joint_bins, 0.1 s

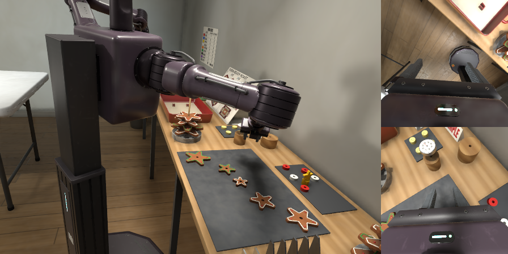R joints 81 80 -97 114 -38 -6 -95, 523 -271 104, 52 35 -78, 55 -83 -1, 42. L joints -2 129 2 117 -71 34 127, 384 402 255, 0 0 -100, 5 -100 0, 110. Torso joints 767. Base. Camera -368 -758 555, 66 64 -40, 72 -68 10

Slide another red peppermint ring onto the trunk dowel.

123 130 127 122 137 124 133 97 128 128 128 128 128 128 128 255 128 128 128 128
